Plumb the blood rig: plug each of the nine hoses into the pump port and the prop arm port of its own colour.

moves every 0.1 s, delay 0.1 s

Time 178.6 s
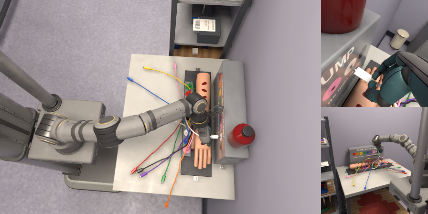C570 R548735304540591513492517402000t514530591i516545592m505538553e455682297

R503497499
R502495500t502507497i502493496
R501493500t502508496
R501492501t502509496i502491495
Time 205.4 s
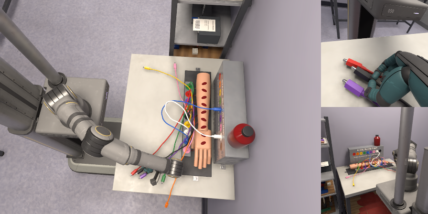C570 R477770275468588465441510580000t515531590i516546592m505537557e444691291

Rt500506497i501494497
R502494502t500505498i501495498m500500498
Rm500500498
R500499500i501495497m500500498
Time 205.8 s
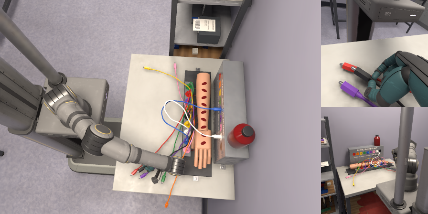C570 R478767277468588465441511580000t515531591i516546592m505537555e444690291

Rm500501498
hold
hold
R503485501500493500500
R507469501499485499500
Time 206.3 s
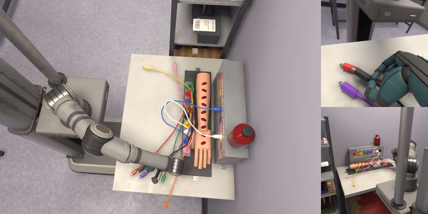C570 R478767277468588465441510580000t515531591i516546592m505538553e444690291

R516450498498470498500
R524441494497458497500
R533435493498448496500
R538434494498444497500t501506497i501494497
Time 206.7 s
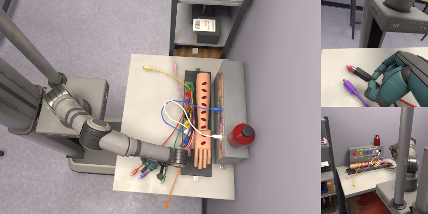C570 R483754276480588456422513562000t515531591i516546592m505538553e444681295

R543439498499442498500t501507496i501493496
R547447503499442500500t501508496i502492496
R551455510500441501500t501510495i502491495
R553462516500441503500i502490494
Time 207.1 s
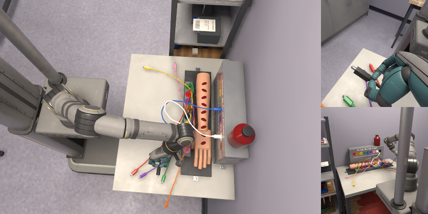C570 R497734274513587453401516502000t515531591i516546592m505538553e442670303

R552467520499441503500t501512493i500490493
R551473522499442502500
R551481525500442501500e490490502
R552491527501442500500
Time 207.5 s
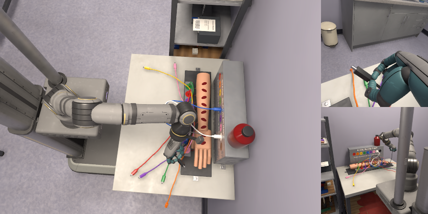C570 R515722281537588470421513440000t514532591i517545592m505538553e440665308

R554503528502445498500
R554514526503451497500
R546524520504464497500
R536530512503477498500
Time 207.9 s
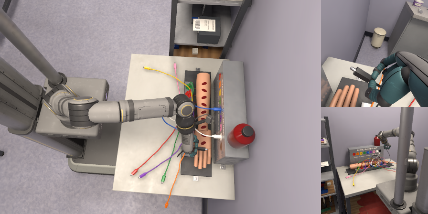C570 R533721291547588499472514405000t514532591i517545591m505538553e439665307

R525533505502488499500
R518533501
R511525499
Rt502508496i500493496
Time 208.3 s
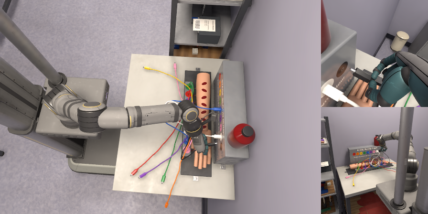C570 R544731294547587511493517402000t513532590i517545591m505538553e445672305

Rt502505498i500495498
hold
hold
Rt502506497i500495497
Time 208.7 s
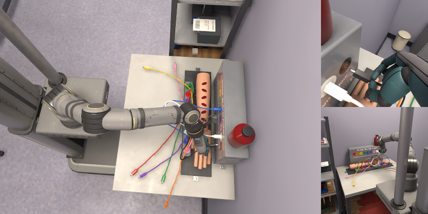C570 R545735294547587512493517402000t513531591i516545592m505538553e446674305

R500500499500501501500
R503500498501505505500
R505500498502508509500
R506501498502507509500
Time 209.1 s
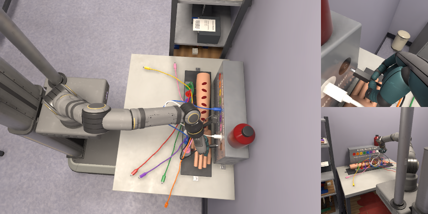C570 R545734294547588511491517402000t513531591i516545592m505538553e447675305

R506501499501504506500
R505500500
R505499500
R504500500
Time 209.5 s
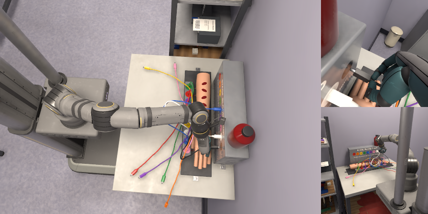C570 R547735293540591510484518403000t513531591i516545592m505538553e452680309

R503499499
R502497500500498499500t502507497i501494497
R502494501500495499500t502508496i501493496
R502493502500493499500t503509495i502492495
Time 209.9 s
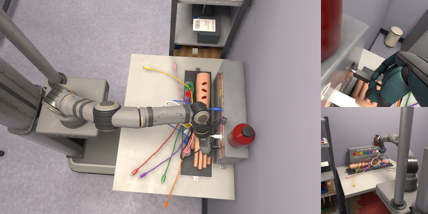C570 R548735293540591510484518403000t513531591i516545592m505538553e453681310

R502492502500493499500t503510495i502491495
R502494503500495499500t504511494i502490494
Rt503512494i500488493
Rt503512493
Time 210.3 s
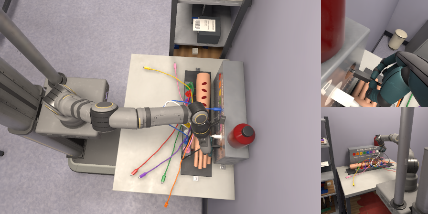C570 R548733294540591513491518402000t513532591i516546592m505538553e451679308

hold
Ri502488492
hold
hold
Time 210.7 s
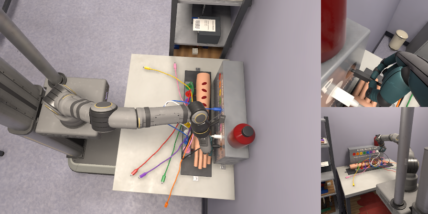C570 R548732294540591513492518402000t513532591i516546593m505538553e451679308

hold
R502500500
R503500500
R504500500
hold
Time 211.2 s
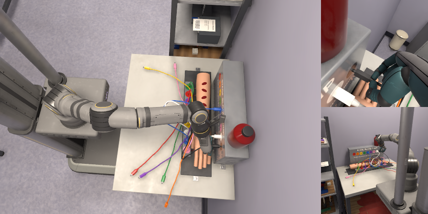C570 R548733294540591513492518402000t513532591i515546593m505538553e451679308

R504499500
hold
hold
hold
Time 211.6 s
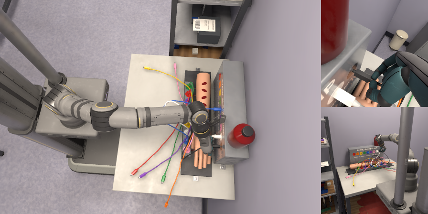C570 R548732294540591513492518402000t512532591i515546593m505538553e452680309

hold
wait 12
R503500501
R505500501t505518489i504482487m500500501
R508500503t506524481i506477479
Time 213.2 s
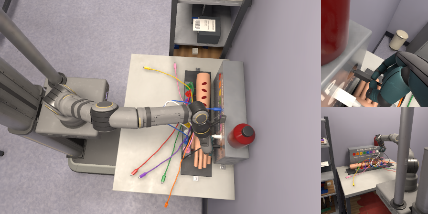C570 R549732294540591513492518402000t512532591i515546593m505538553e452680309

R511500504t506525480i506476478
R513500505t507525480
R512500504m500500499
hold
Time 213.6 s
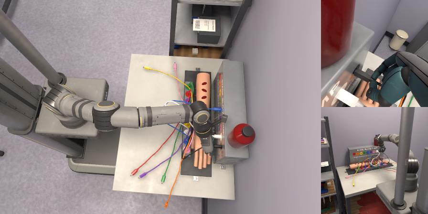C570 R550733294540591513491518402000t512533591i515547593m505538553e453682310

R506500502
R504500501
R501500500
R499500500
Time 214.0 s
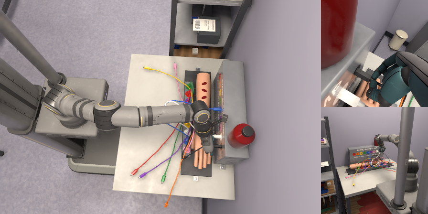C570 R550733294540591513491518402000t512533591i515547593m505538552e453682311

R499500500
hold
hold
hold
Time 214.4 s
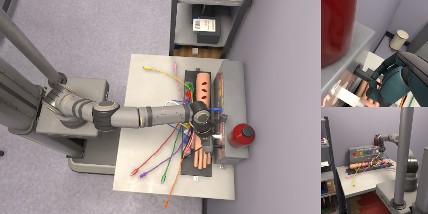C570 R550733294540591513492518402000t513533591i515546593m505538552e452680310

Rt506523482i506477480m500500501
Rt503513491i503487490m500499504
Rt502499498i500500497m500499508
Rt502493500i500506499m500499508
Ri499507499
Rt501494501i499506500
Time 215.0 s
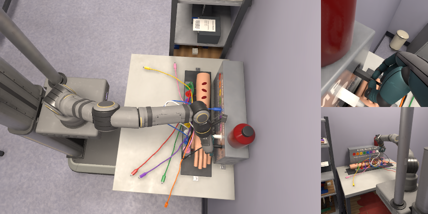C570 R550733294540591513492518402001t515530590i515550591m505536560e452680309

Rt500498500i500502500m500500502
Rm500500501
R497495499i500499500
R493486497
R488476496500504499500
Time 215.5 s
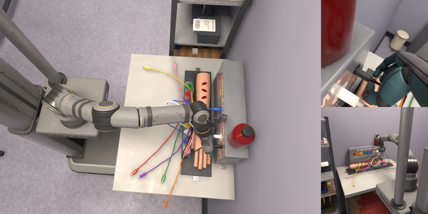C570 R550733294540591513492518402006t515526590i515553591m505536562e452680309

R484469497500511499500
R479469498500523498500
R474472500501536497500
R468479500501546497500
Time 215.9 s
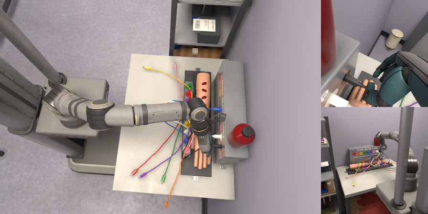C570 R545724293542590509482518403006t515526590i515553591m505536562e449675309

R462486499501552497500
R455494496502555498500
R447503493503556498500
R441512489504556499500
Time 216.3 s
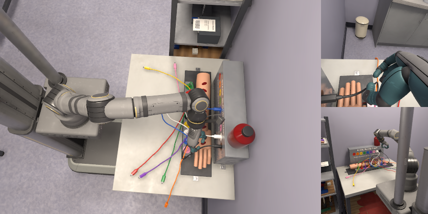C570 R533718292545588486435521427006t515526590i515553591m505536562e450673314

R437521486504556500500
R439527484503556501500
R443530483502556502500
R449533482501556503500
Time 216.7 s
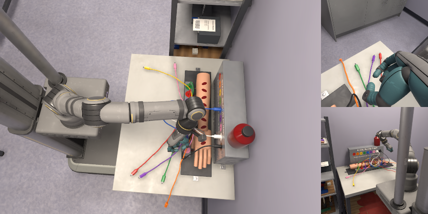C570 R513724288530589465405525480006t515526590i515553591m505536562e446671309

R455537482501556505500
R462546482501556507500
R468555482501555509500
R473562482501552510500
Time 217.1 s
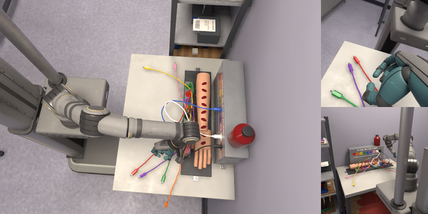C570 R497735282500590456411521541006t515526590i515553591m505536562e445676302

R477562483501547510500
R481556485501537508500
R483547486501523505500
R487534490
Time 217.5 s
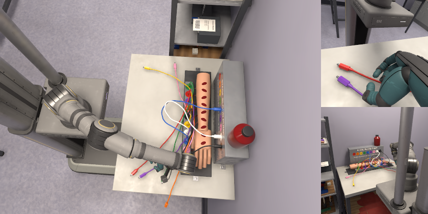C570 R487755276468588466445512583006t515526590i515553591m505536562e448692295

R492519493
hold
hold
hold
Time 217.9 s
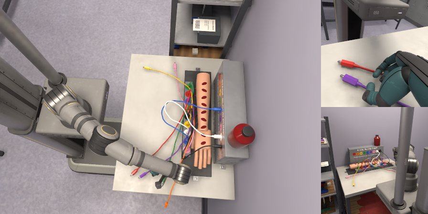C570 R484764274463588470453510587006t515526590i515553591m505536562e447697293

R496507497500498500500
R492514494500496500500
R489518493500496500500
R490516493
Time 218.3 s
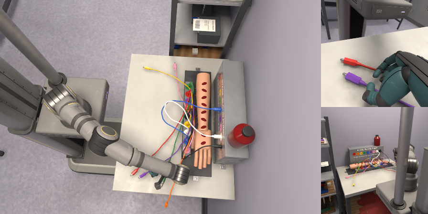C570 R483767273464588469450510586006t515526590i515553591m505536562e447697292

R493513495499498499500
R495511496
hold
R498503498500500500500
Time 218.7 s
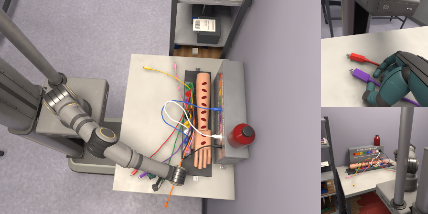C570 R480771271465588468448511585006t515526590i515552591m505536562e446698291

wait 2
Ri500501502
hold
Rt500504500i500497501
Ri500496501
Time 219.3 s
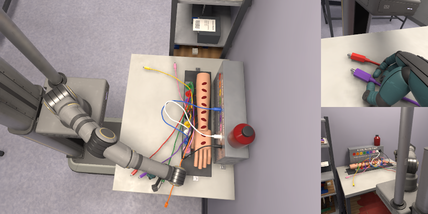C570 R480772271465588468449511585005t515526590i515552591m505536562e446698290

Rt500504500i500496501
Rt500503500i500496501
Rt500498500i500501501
Rt500502498i500498499m500500499
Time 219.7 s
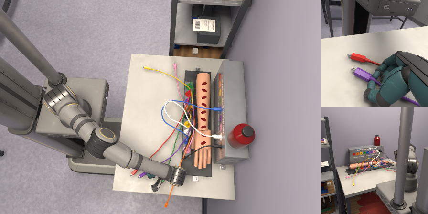C570 R480772271465588468449511585000t515530591i515547591m505536562e445698290

Rt501508496i501493497m500500497
Rt501511494i502490495
R502493502500499500500t501510495m500500497
R505479505500496500500t501510495m500500497
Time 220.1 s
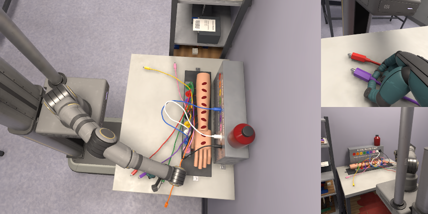C570 R480772271465588468449511585000t515531590i516546590m506537560e445698290

R510463509499489500500t501508496i502493497
R514451513497480501500t500505498i500496499m500500497
R519442518494469501500t500504498i500497499
R524435522491458501500m500500497
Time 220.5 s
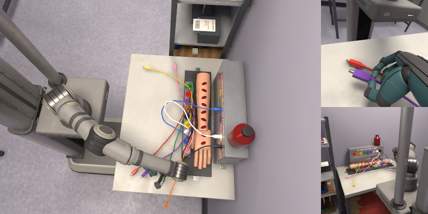C570 R482763273469588463440512579000t515531590i518545591m506537557e446692293

R530432526490451499500t501505498i500496498e499452531
R535434529490447498500
R541440533492446496500m500501499
R547449537495445495500m500501499
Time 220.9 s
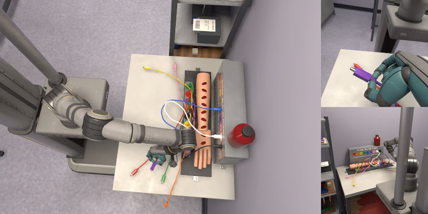C570 R492741280493583445409518538000t514530590i516546591m506537554e446677302

R551457540498444495500m500501499
R554464542501443497500
R553470542503443499500
R551476541504442501500t501506497i501495497
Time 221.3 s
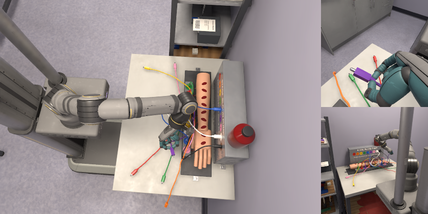C570 R510725293533580450406524476000t514530590i516546591m506538553e444667312

R549484542503442504500t501507497i501494497
R549494544501442506500t501509496i501493496
R548504547499444507500i502492496
R547512548498447506500t502510495i502491495
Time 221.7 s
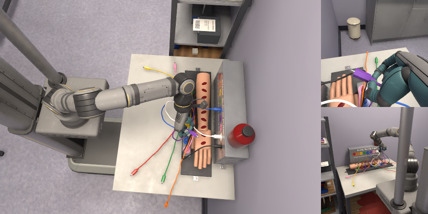C570 R527719308553583482439523424000t514531590i516546591m506538553e443664315

R541519540498456505500t502511494i502490494
R534525528498468503500
R526531514499482502500
R520534505
